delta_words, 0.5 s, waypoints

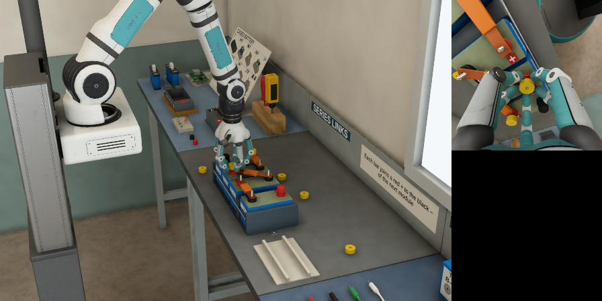R -5 888 1706, -1 100 0, -39 0 92, 34, tips 0 -25 147, 23 -8 147, 14 21 147, -15 20 146, -24 -8 146. Base. Camera 1858, -1 44 90, 100 3 0

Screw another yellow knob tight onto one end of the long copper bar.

R right 0 ccw 61 close 5t500504500i496501500m498497500r502498500l503501500
